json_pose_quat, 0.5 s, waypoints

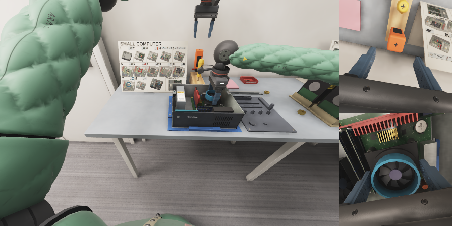R 661 -134 65, 0 1 -100, 99 13 0, 85. L 923 -57 299, 0 0 -100, -11 99 0, 70. Base. Camera 143 10 395, 74 11 -67, 15 -99 0
{"right": {"position": [0.661, -0.134, 0.065], "rotation": [0.003, -0.660, -0.751, -0.002], "gripper": 0.085}, "left": {"position": [0.923, -0.057, 0.299], "rotation": [0.001, -0.055, 0.998, -0.001], "gripper": 0.070}, "base": [0.000, 0.000, 0.000]}

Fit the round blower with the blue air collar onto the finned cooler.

{"right": {"position": [0.662, -0.134, 0.069], "rotation": [0.006, -0.659, -0.752, -0.002], "gripper": 0.075}, "left": {"position": [0.924, -0.057, 0.298]}, "base": [0.000, 0.000, 0.001]}
